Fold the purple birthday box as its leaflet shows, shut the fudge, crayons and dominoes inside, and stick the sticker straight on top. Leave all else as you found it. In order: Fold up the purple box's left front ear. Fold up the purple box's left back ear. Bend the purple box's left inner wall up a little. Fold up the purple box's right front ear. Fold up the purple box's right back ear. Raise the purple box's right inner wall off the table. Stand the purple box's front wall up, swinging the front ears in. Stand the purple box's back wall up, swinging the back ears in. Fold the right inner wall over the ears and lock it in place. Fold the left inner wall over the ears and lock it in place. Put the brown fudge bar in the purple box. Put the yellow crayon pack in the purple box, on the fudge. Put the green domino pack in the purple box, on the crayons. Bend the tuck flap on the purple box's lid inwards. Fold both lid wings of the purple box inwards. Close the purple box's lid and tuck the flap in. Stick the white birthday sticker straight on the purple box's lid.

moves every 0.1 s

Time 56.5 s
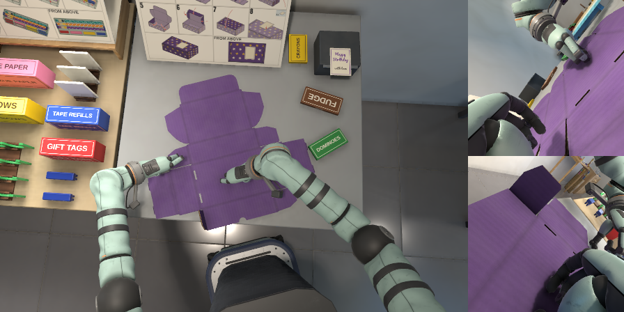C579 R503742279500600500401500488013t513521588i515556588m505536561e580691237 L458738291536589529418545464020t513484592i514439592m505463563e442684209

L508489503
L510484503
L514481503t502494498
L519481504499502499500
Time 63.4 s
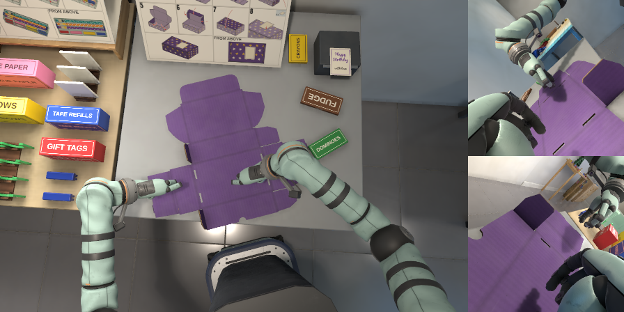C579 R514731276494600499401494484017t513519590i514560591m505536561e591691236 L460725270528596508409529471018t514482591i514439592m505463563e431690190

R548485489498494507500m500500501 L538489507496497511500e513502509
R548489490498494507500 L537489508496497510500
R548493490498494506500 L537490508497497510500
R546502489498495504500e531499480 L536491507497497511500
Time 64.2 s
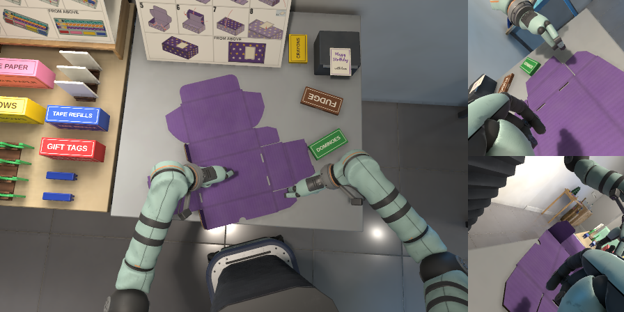C579 R546731269483598495405482475018t513518590i514561591m505536562e617691222 L491724277500600499408500462018t514482591i514439592m505463563e444689202

L522526503
L520528502e513501504
L519530501e506497507
L513527501501500501500e501496507
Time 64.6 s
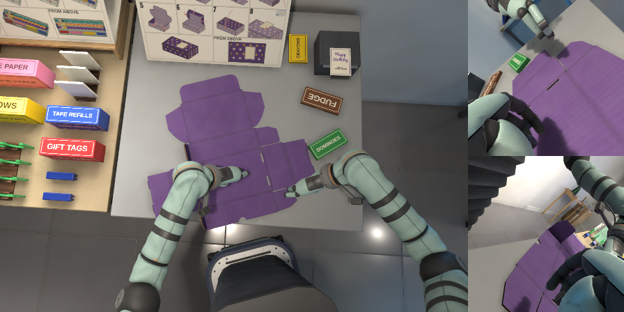C579 R545731269483598495405482475018t513518590i514561591m505536562e617690222 L500737278499600499408499462018t514482591i514439592m505463563e450690204

L505522499e498496506
L500517499e499497503
L498513499
L497512498
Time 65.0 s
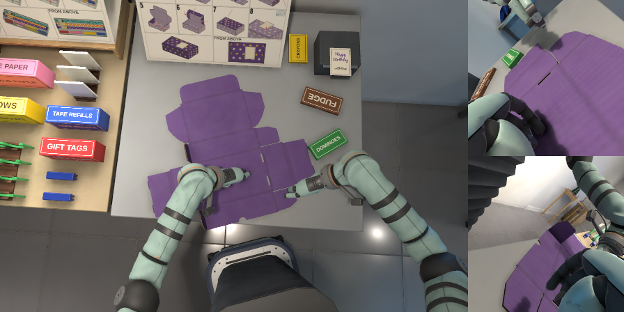C579 R545731268483598495405482475018t513518590i514561591m505536562e617690222 L501742278499600501408500462017t514482589i514439589m505463563e450688206

hold
Lt500499501i500501502
Lt500496501i500503501m500500498
Lt500493500i500506500m500500497
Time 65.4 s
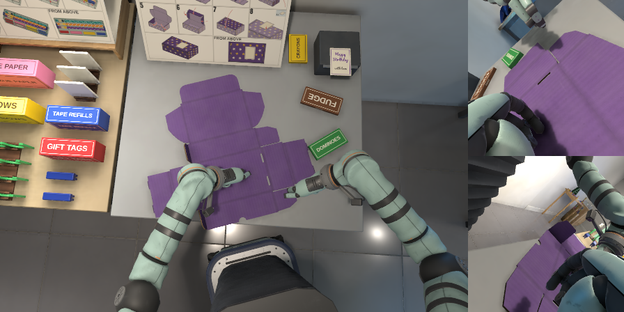C579 R545731269483598495405482475018t513518590i514561591m505536562e617690222 L501742278499600500408499462017t514481589i514440589m505463561e450688206

hold
Lm500500497
Lt500495501i500503501m500500497
Lt501498502i500501502
R499499501 Lt501500502m500500497
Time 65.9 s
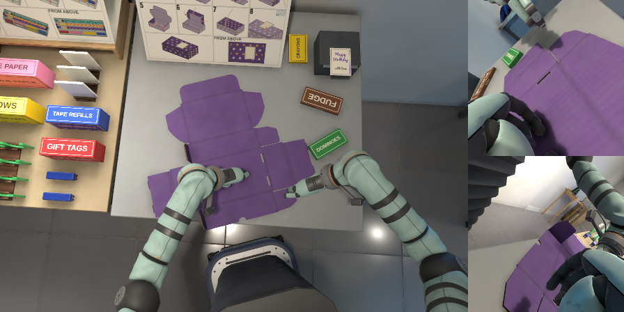C579 R545731269483598495405482475018t513518590i514561591m505536562e617690222 L501742278499600501408500462012t514478588i515443588m505463557e450688206

Lt500501503i499499503
Lt500502503
R499502500500500499500 Lt500503503i499498503m500500501
R498510500501501497500 L498511498m500500503
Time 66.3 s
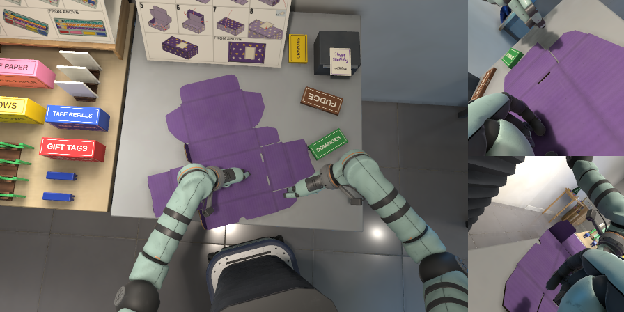C579 R545732269484599495405483475018t513518590i514561591m505536562e617691222 L501742278499600501408500462012t514478588i515443588m505463556e450688206

R497517500502501495500 L498512498i499497503
R496519499502500495500 Lm500500503
R496516499501500496500 Lt500503503
R497512500501500496500 Lm500500502
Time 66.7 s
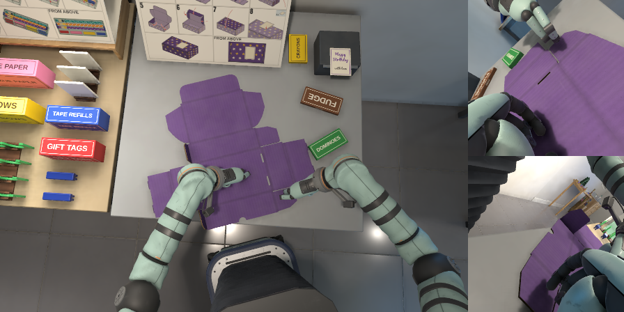C579 R544740268490600498404490475018t513518590i514561591m505536562e614693221 L501742278500600501408500462012t514478588i515443588m505463559e450688206

R497508500501500497500
R495503500500500500500
R493501499499500504500 Lm500500501
R494500499497501509500
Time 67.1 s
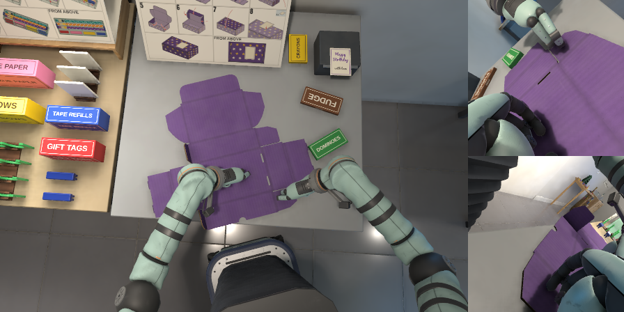C579 R542741268490599498404490475017t513518590i514560591m505536562e612693221 L501742279500600501408500461012t514478588i515443588m505463560e450688206

R497499500496500513500i500501501
R498499500496500516500t501500501
R498499500496500517500
R497499500495500517500
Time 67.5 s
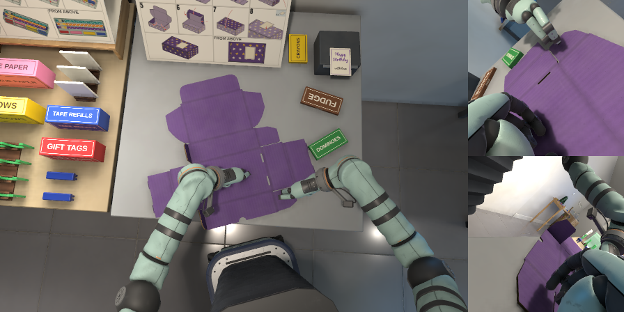C579 R541740268469595493408468477019t514517591i514561592m505536562e612695219 L501742279499600501408500461012t513479588i515444588m505463561e450688206

R496499499495500516500
R496497499497500511500
R494493498t501503499
R491487498
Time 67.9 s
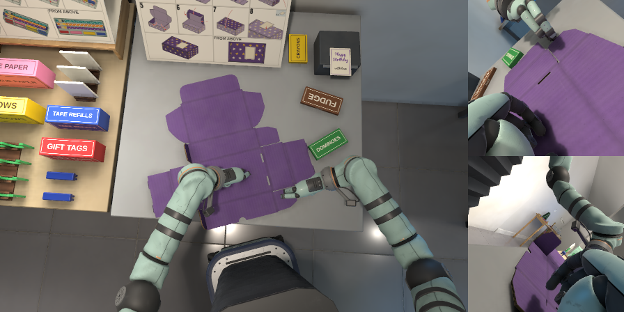C579 R541737268456589489414454478021t514515592i514561592m505536562e611695217 L501742279499600501408500461012t514479588i515444588m505463561e450688206

R488482498t501505498
R483479496
R476480494500500498500t500507498e494502502
R469488493501500492500t500507499
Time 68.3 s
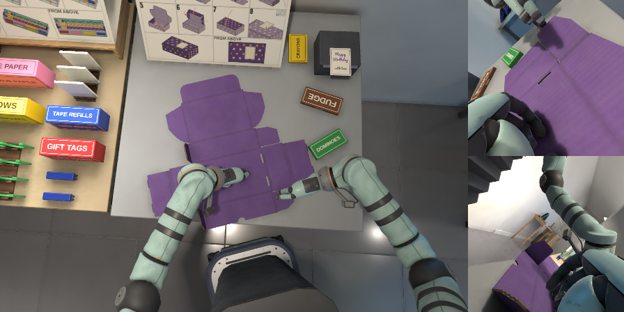C579 R536728266457590490413456478019t514517589i514561592m505536562e612695218 L501742279499600501408499461012t513479588i515444588m505463561e450688206

R466498492503499487500
R467508492504499484500t500501502
R470514494503500485500t500495504
R473515495502501490500t500496502
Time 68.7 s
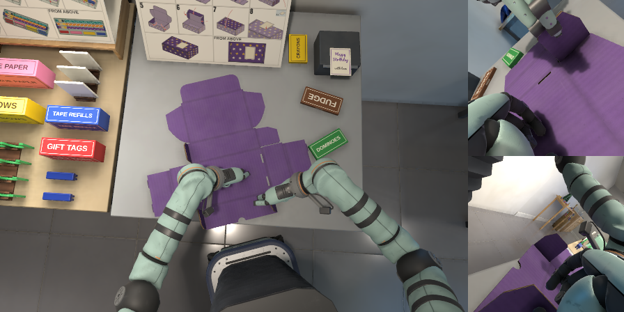C579 R524729263476597494406475476014t514522589i514561592m505536562e605695224 L501742278500600501408500461012t513479588i515444588m505463561e450688206

R477520494502500494500t500497502
R485520496t500497501
R492515498
R497508500t500498501
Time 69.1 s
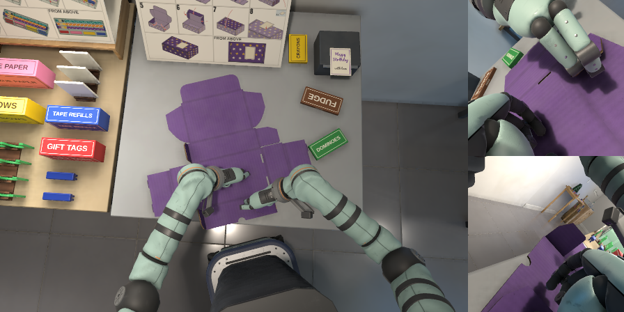C579 R516739261484599496404483476018t514518591i514561592m505536562e598697224 L501742278499600501408500462012t513479588i515444588m505463561e450688206

R499497501
R502479501e504498503
R505463504t500499500
R507462513
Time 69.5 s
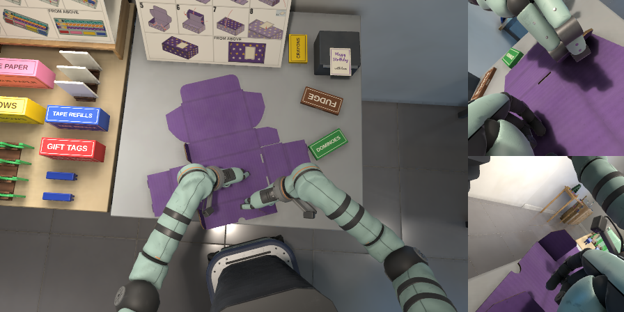C579 R517730262484599497404483476019t514517591i514561592m505536562e600695225 L501742278500600501408500462012t513479588i515444588m505463561e450688206

R509468524t500500499
R511481535t500501499
R511494542
R511499545
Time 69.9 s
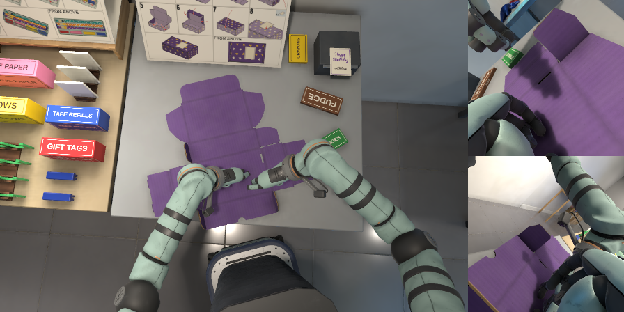C579 R521722276483599496405483476019t514518590i514561592m505536562e601689236 L501742278499600501408500462012t513479588i515444588m505463561e450688206

R512499545
R512500544
R512502544
R513507542
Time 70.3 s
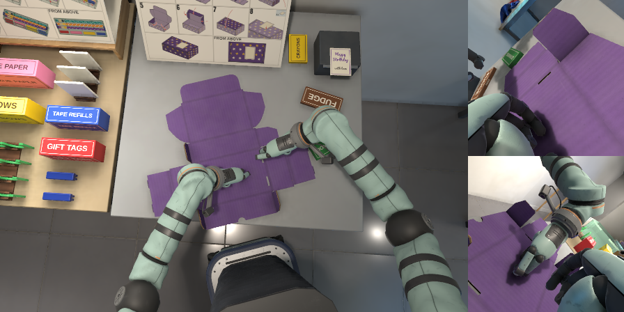C579 R527722296483598495405482476018t514518590i514561592m505536562e595681246 L501742278499600501408500462012t513479588i515444588m505463561e450688206

R514513539
R514517533
R512519528
R510516520
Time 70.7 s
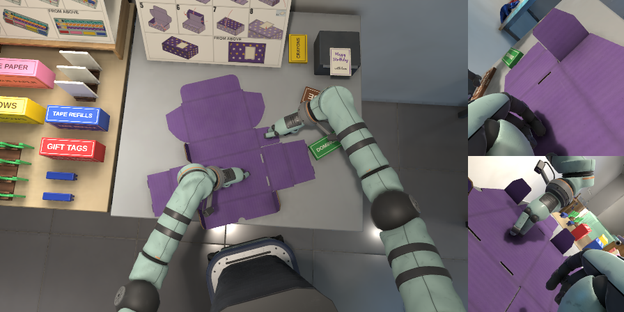C579 R533729310482598495405482476018t514518590i514561592m505536562e582671256 L501742279499600501408500462012t513479588i515444588m505463561e450688206

R505507509
L498512498499500500500
hold
hold
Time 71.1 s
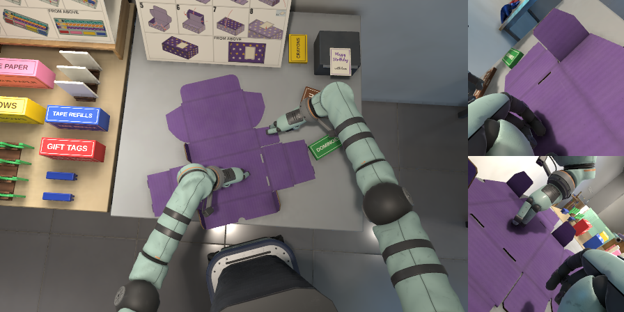C579 R534731313483598496405483476018t514518590i514561592m505536562e579667258 L501742278500600501408500462012t513479588i515444588m505463561e450688206

hold
hold
R500501501
hold
hold
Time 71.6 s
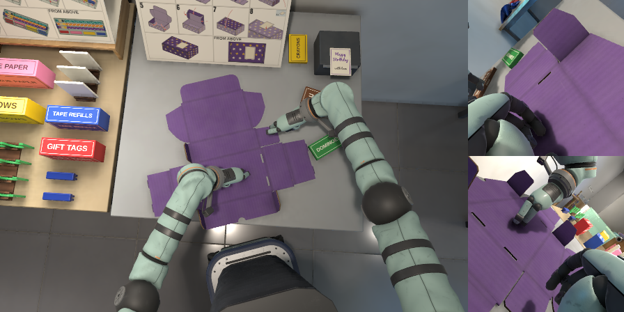C579 R534732313483599496404483476018t514518590i514561592m505536562e578667258 L501742279500600501408500462012t513479588i515444588m505463561e450688206

hold
R499505500503506499500
R499510498506512498500
R500511496506514498500
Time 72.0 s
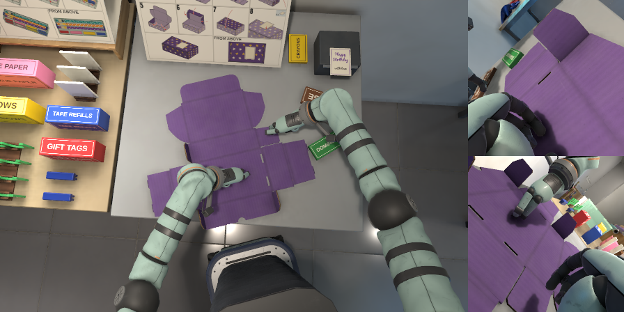C579 R534734313485599502402486484018t514518590i514561592m505536562e585674253 L501742279500600501408500462012t513479588i515444588m505463561e450688206

R500510496507515498500
R499511496507514498500
R498512497506512498500
R497512498504508497500
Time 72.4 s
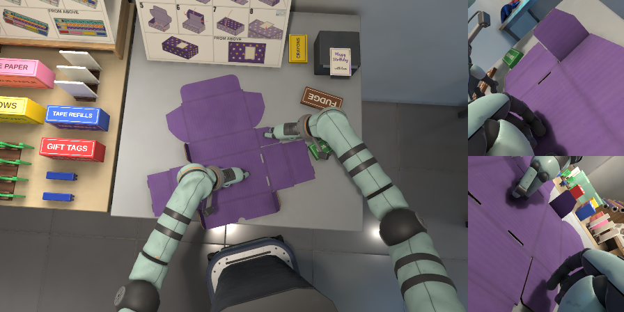C579 R534739311491599514401490503018t514518590i514561592m505536562e593683245 L501742279500600501408500462012t513479588i515444588m505463561e450688206

R497510499501503497500
R495506499500500500500
R493503498500500503500
R494501498500499508500
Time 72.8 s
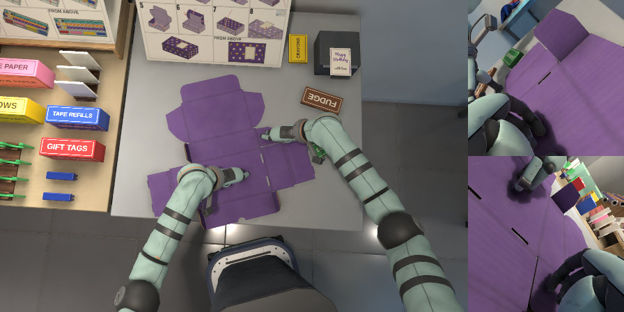C579 R531741311491598516401490506017t514518590i514559591m505536562e592684243 L501742278500600501408500462012t513479588i515444588m505463561e450688206

R497499499501497513500i499502501
R498499499501497516500
R498500499501497517500t501501501
R497500499501497518500
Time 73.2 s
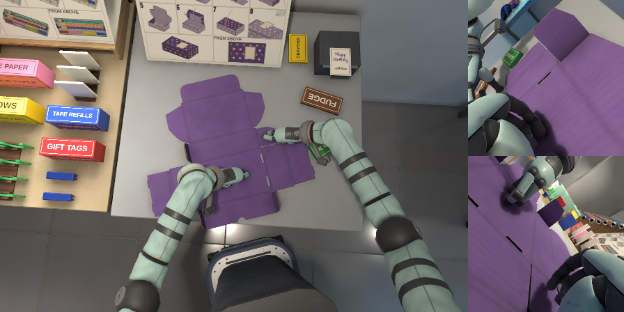C579 R531740310469594517405469502019t513517590i514561592m505536562e592687241 L501742278500600501408500461012t513479588i515444588m505463561e450688206

R496499499501498517500
R495497500501499511500
R494493500t502504499
R492488499t502505498
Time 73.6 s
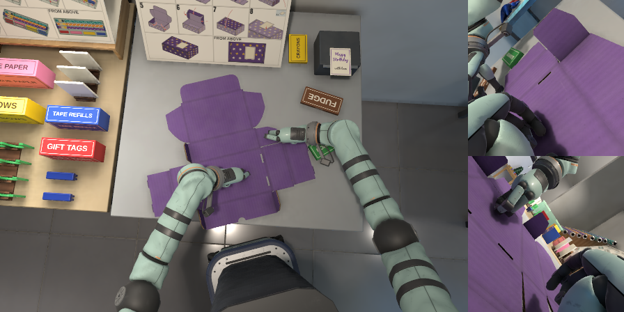C579 R530737310456588517411455500022t513514592i514561592m505536562e591688240 L501742279500600501408500461012t513479588i515444588m505463561e450688206

R490484498500499502500
R484481497499498501500t503507497
R478480496497496500500t504507498
R473486494495492496500t504507499
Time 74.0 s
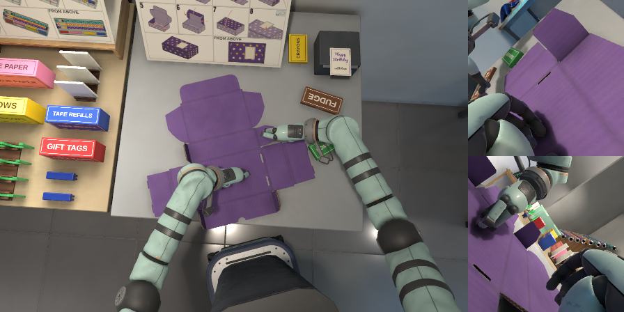C579 R526728309455588515411455498019t512517589i514561592m505536562e592687240 L501742279499600501408500461013t513479588i515444588m505463561e450688206

R472495493494489492500t504506499
R474503493494488489500t504504500
R477507494495489488500t504499502
R479506495496490487500t502497502
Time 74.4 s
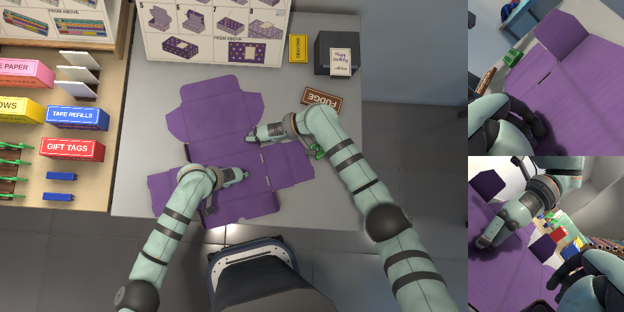C579 R516728305469595501406469486013t516523588i514561592m505536562e583680249 L501742279500600501408500461012t513479588i515444588m505463561e450688206

R480507494497490487500t500497503
R479513495498493491500t499497503
R479519496500497495500t499497502
R484520497t499497501
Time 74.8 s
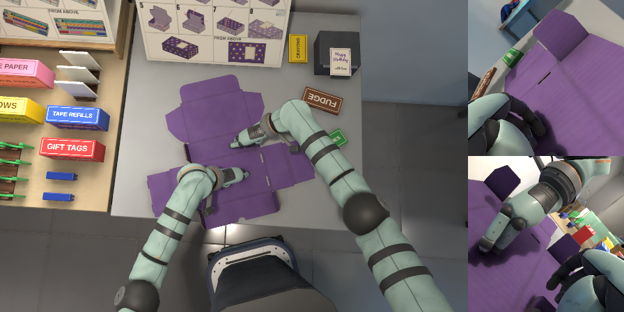C579 R507735303482598495405482476017t516519591i514561592m505536562e568672253 L501742279500600501408500461012t513479588i515444588m505463561e450688206

R492516498t498498501
R497508499t498498500
R499499501
R501485505
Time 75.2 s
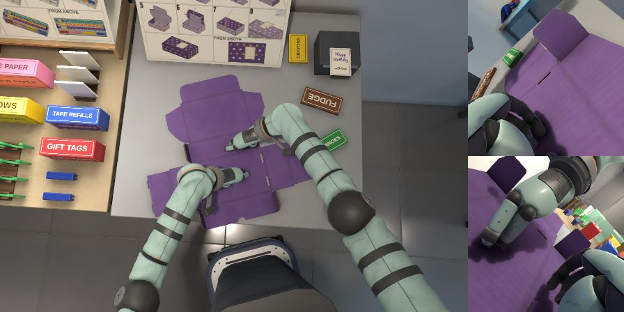C579 R505739302483598496404482476019t515517591i514561592m505536562e561668254 L501742279500600501408500461012t513479588i515444588m505463561e450688206

R503469508t499500500
R511463505
R521466498t500501500
R531476490499500500500
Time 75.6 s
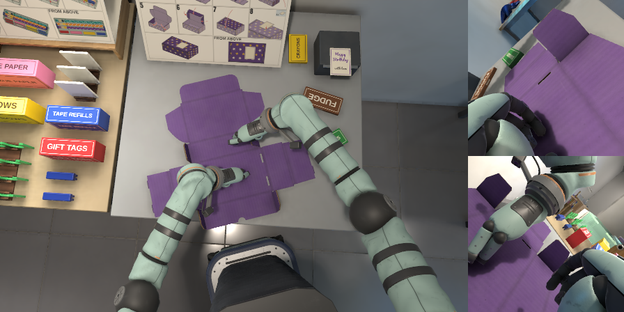C579 R509724303483599496404483476019t514517591i514561592m505536562e576674253 L501742279500600501408500462012t513479588i515444588m505463561e450688206

R539489482
R543498479
R544502479t500501499
R544505479
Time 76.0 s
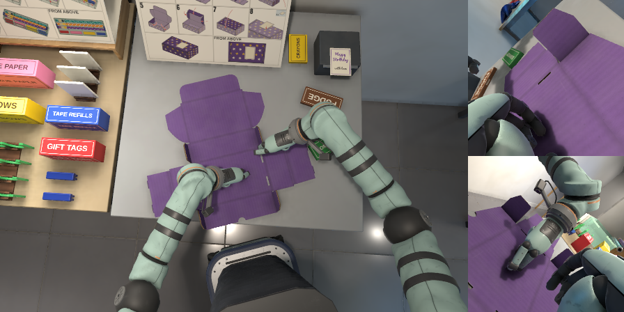C579 R527722295483599496404483477018t514518591i514561592m505536562e597681245 L501742279500600501408500461012t513479588i515444588m505463561e450688206

R544509481
R543513483
R543516484
R543517484
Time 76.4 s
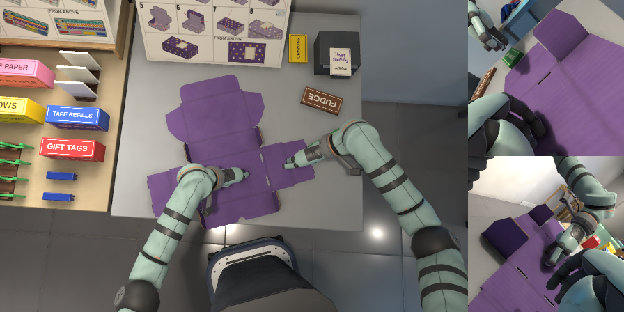C579 R547727287483598496404483477018t514519590i514561592m505536562e612685235 L501742279500600501408500461012t513479588i515444588m505463561e450688206

R542517484
R530512489
R512504496
hold
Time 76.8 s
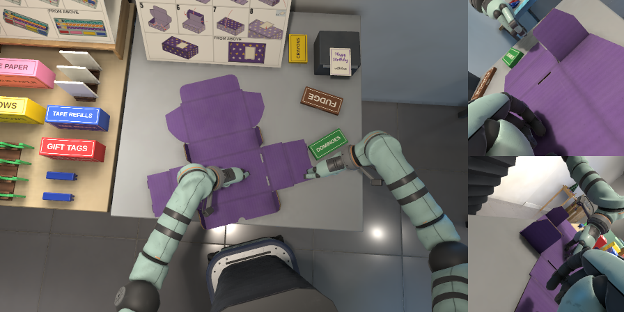C579 R559732282483598496404482477018t514519590i514561592m505536562e620685228 L501742279500600501408500461012t513479588i515444588m505463561e450688206

R499500501
hold
R499508501501500497500
R498520501502500494500
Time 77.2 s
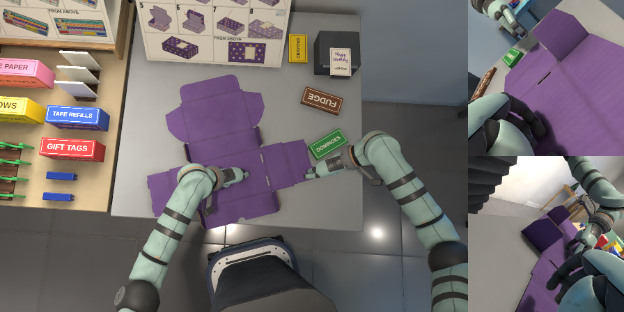C579 R559734282485599496404484476018t514519590i514561592m505536562e619685228 L501742279500600501408500461012t513479588i515444588m505463561e450688206

R496523500502500493500
R496517500501500494500
R495509500
R493503499500500501500
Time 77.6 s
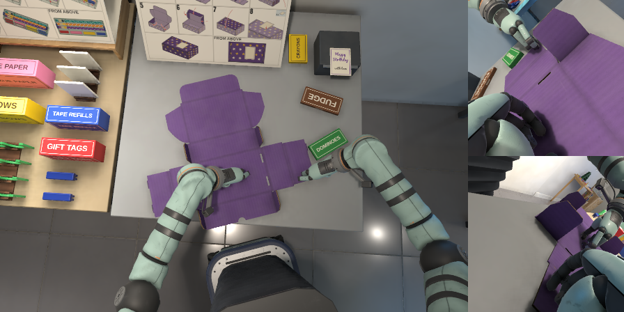C579 R558741281492600498403492476017t514518590i514560591m505536562e616687228 L501742279500600501408500461012t513479588i515444588m505463561e450688206

R494501499499500506500i500501501
R496500500497500512500t500500501
R498499500496500515500i500501500
R498499500496500516500t500500501
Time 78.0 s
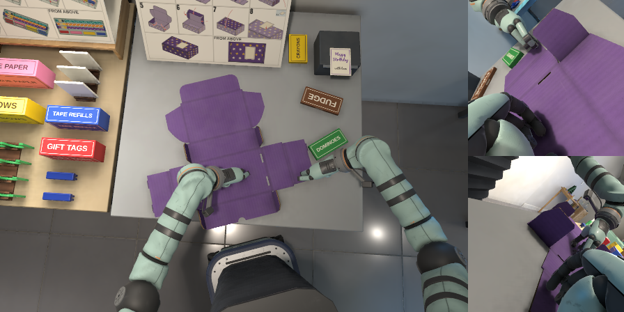C579 R556741281477597495406477477018t514518590i514561591m505536562e615689227 L501742279500600501408500461012t513479588i515444588m505463561e450688206

R497500500495500517500
R496500500495500518500
R496499499496500514500
R495495499
